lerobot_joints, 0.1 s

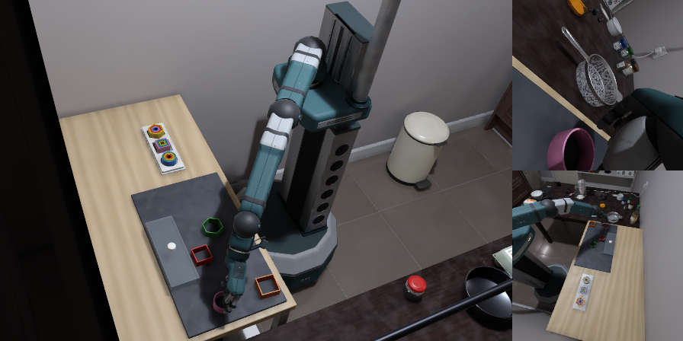R joints -47 85 34 20 -29, 604 580 858, 30 -11 -95, 34 94 0, 51, tips 15 1 125, 15 92 126, 7 44 74. Torso joints 721. Base. Camera 1026 1269 2287, -37 -57 -73, -89 43 12
{"j1.pos": -47.1, "j2.pos": 84.6, "j3.pos": 34.5, "j4.pos": 19.8, "j5.pos": -29.3, "grip.pos": 54, "thumb_x.pos": 15.2, "thumb_y.pos": 1.3, "thumb_z.pos": 124.7, "index_x.pos": 14.9, "index_y.pos": 91.7, "index_z.pos": 125.7, "middle_x.pos": 6.6, "middle_y.pos": 43.9, "middle_z.pos": 74.1, "t1.pos": 721.1, "forward.pos": 0.0, "left.pos": 0.0, "turn_left.pos": 0.0}

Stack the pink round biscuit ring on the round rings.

{"j1.pos": -47.0, "j2.pos": 87.1, "j3.pos": 31.9, "j4.pos": 19.8, "j5.pos": -29.3, "grip.pos": 50, "thumb_x.pos": 15.2, "thumb_y.pos": 3.9, "thumb_z.pos": 124.7, "index_x.pos": 14.9, "index_y.pos": 89.2, "index_z.pos": 125.7, "middle_x.pos": 6.6, "middle_y.pos": 43.9, "middle_z.pos": 73.6, "t1.pos": 721.0, "forward.pos": 0.1, "left.pos": 0.0, "turn_left.pos": 0.0}
